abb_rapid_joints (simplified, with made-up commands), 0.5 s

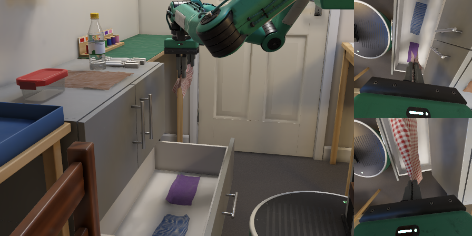R joints 26 16 -31 99 28 -112 125, 555 -163 828, 0 0 -100, 100 0 0, 3. L joints 50 18 -69 92 53 -96 -25, 547 32 826, -1 0 -100, 100 1 -1, 4. Torso joints 693. Base. Camera 249 1363 1127, 22 -92 -32, -97 -23 0
T_ROB_R: MoveAbsJ [26.5,16.4,-30.7,98.5,28.4,-112.0,124.8], v10, fine, tool0;
T_ROB_R: g_MoveTo 2.7;
T_ROB_L: MoveAbsJ [50.1,18.3,-69.3,91.7,52.6,-96.0,-25.1], v10, fine, tool0;
T_ROB_L: g_MoveTo 3.6;
Set_torso [692.6];
Set_base [0.0,0.0,0.0];

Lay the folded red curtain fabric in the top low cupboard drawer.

T_ROB_R: MoveAbsJ [26.7,16.4,-30.6,98.9,28.5,-112.6,124.9], v150, fine, tool0;
T_ROB_R: g_MoveTo 4.0;
T_ROB_L: MoveAbsJ [50.3,18.3,-69.0,92.0,52.7,-96.4,-25.0], v150, fine, tool0;
T_ROB_L: g_MoveTo 0.0;
Set_torso [640.4];
Set_base [0.0,-0.1,0.0];
